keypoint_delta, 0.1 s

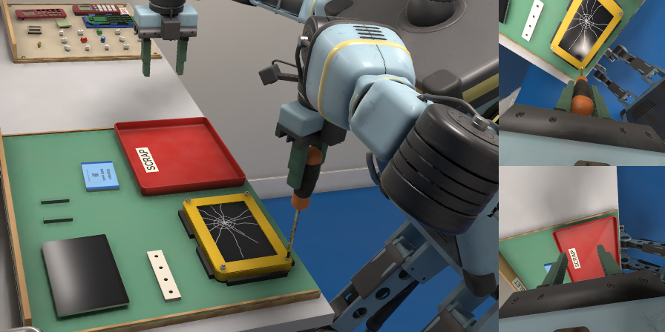R -100 543 1230, 1 100 2, 93 -2 36, 56. L 146 516 846, -2 100 2, 72 0 69, 29. Base. Camera 708, 7 52 85, 99 -13 0

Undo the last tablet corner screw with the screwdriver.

R500500500 L499503500471500483531500512 B500500500
